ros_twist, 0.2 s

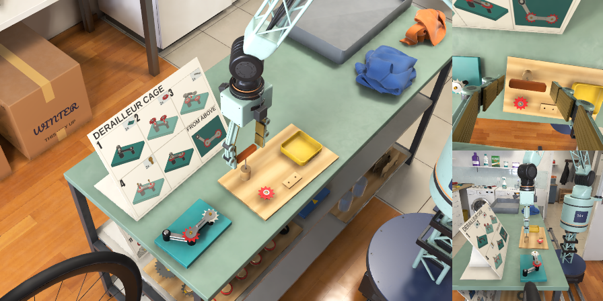R 506 -541 132, 0 4 -100, -100 5 0, 104. Camera 1329 122 1385, -48 -43 -77, -68 74 1

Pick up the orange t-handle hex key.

twist: {linear: {x: 0.003, y: -0.001, z: -0.025}, angular: {x: 0.00, y: 0.00, z: 0.00}}
gripper: {position: 0.104}
